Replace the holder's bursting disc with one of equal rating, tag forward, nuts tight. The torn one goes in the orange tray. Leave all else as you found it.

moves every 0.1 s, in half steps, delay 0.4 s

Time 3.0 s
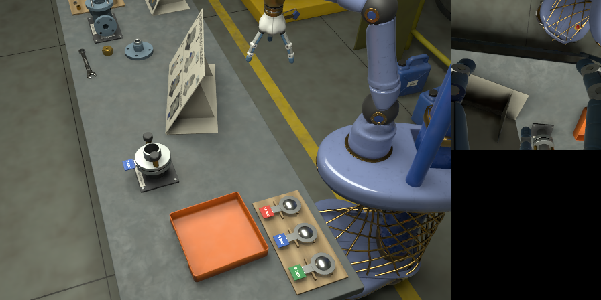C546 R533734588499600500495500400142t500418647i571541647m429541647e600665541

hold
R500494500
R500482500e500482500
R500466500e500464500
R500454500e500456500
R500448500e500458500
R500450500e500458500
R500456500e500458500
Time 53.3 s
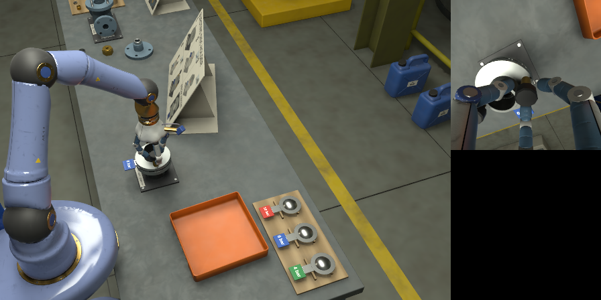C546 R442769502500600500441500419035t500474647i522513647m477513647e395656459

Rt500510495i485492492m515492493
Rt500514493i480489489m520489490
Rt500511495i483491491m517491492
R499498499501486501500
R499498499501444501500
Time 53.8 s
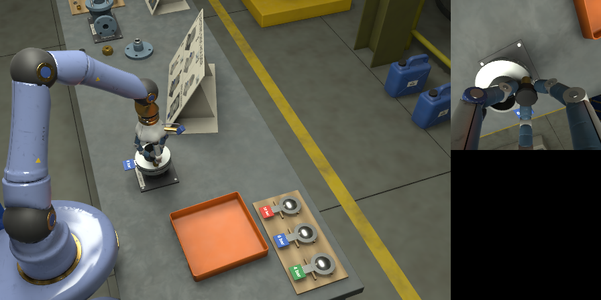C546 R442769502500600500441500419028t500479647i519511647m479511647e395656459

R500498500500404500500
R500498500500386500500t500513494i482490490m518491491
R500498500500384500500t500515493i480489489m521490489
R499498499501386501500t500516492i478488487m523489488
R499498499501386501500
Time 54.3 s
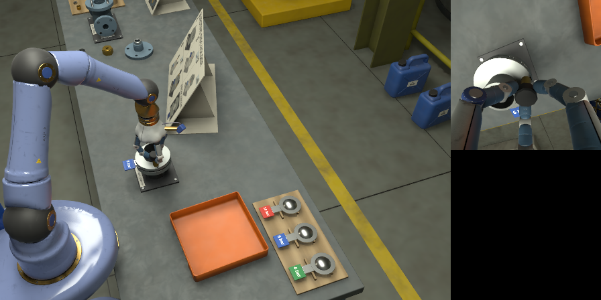C546 R442769502499600500456500410026t500480646i518510647m480510646e396656458

R501498499500384500500
R501498499500384500500
R501498499501384501500
R501498499500384503500
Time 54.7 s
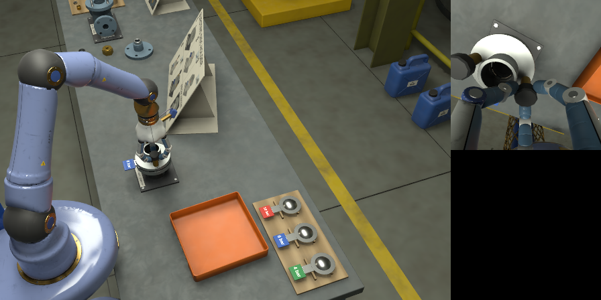C546 R442769502500600500538500408026t500480646i518510646m480510646e401654454

R501498499499386501500
R501498499500386500500
R501496499501384501500
R503496500501384501500
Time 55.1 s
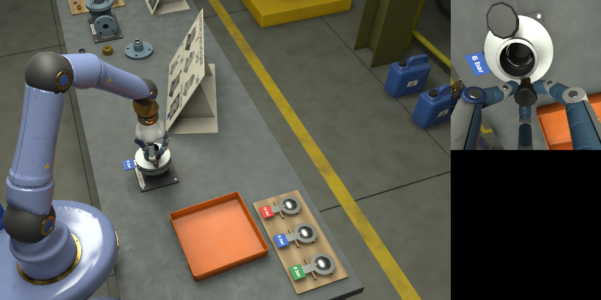C546 R442769502500600500595500469026t500480646i518510646m480510646e406653451

R503498500500384500500
R503498500500386500500t500517492m523491488
R503498500499386501500
R503498500499384501500
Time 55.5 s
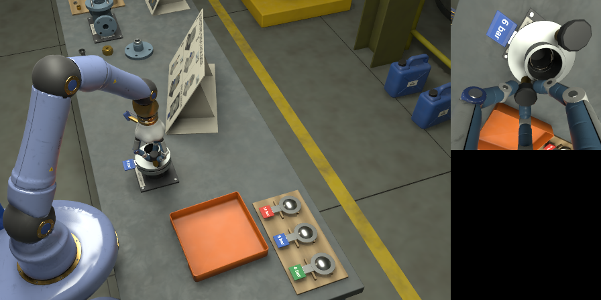C546 R442769502500600500586500551026t500480646i518509646m481510646e411653448

R504498502500384500500
R504498502501384501500
R501498501500384503500
R501498501499384501500
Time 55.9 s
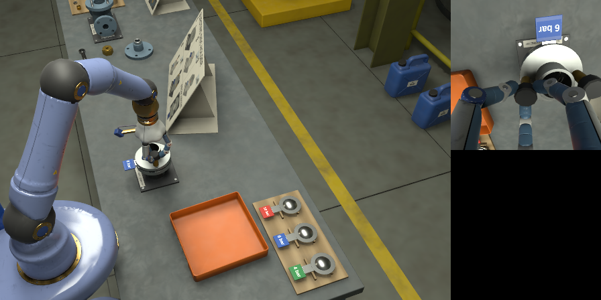C546 R442769502500600500518500598026t500480646i518509646m481510646e416654445

R501498501500386500500
R501498501500386500500i476490487m521489488
R501498501500384500500
R500498503500384503500
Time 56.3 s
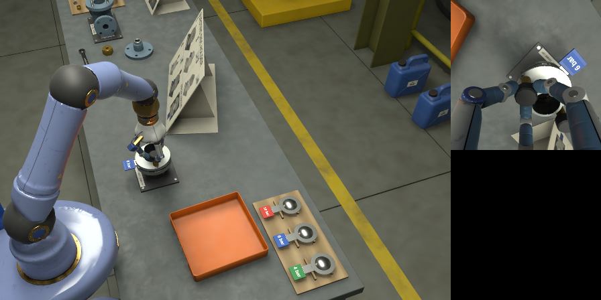C546 R442769502500600500437500578026t500480646i519509647m482511646e422655442

R500498503500384503500e526512487
R499498501500384500500
R499498501500384500500
R500496500499400501500
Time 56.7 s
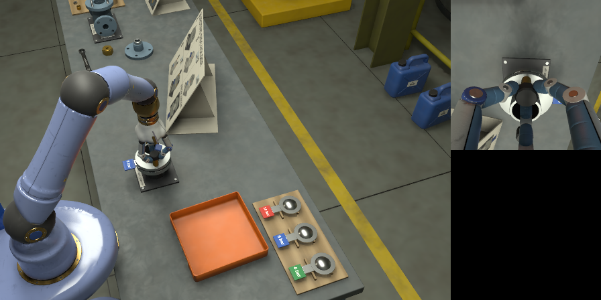C546 R442769502500600500400500504026t500480646i518510647m481511646e427656439

R500494500500442503500
R500492500
R499494499500498500500
hold
